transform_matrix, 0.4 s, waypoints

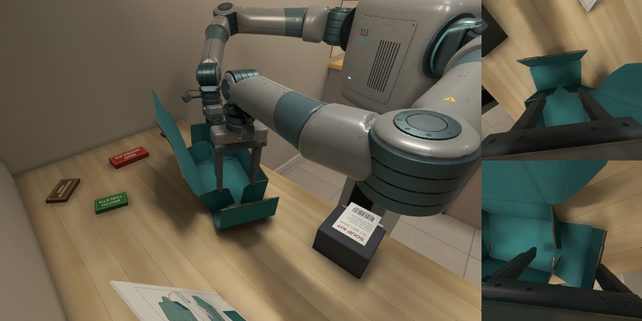R 555 -184 923, 1 21 -98, -1 -98 -21, 128. L 564 88 980, 4 1 -100, 100 0 4, 82. Base. Camera 727 563 1405, -28 -77 -57, -94 33 2
right matrix: 1.000 -0.010 0.006 0.555 -0.011 -0.978 0.207 -0.184 0.004 -0.207 -0.978 0.923; gripper: 0.128
left matrix: 0.004 0.999 0.038 0.564 1.000 -0.004 0.005 0.088 0.005 0.038 -0.999 0.980; gripper: 0.082
base: 0.000 0.000 0.000

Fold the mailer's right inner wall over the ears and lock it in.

right matrix: 1.000 -0.011 0.004 0.556 -0.012 -0.978 0.207 -0.185 0.002 -0.207 -0.978 0.924
left matrix: 0.004 1.000 0.024 0.559 1.000 -0.004 0.003 0.083 0.003 0.024 -1.000 0.965; gripper: 0.064
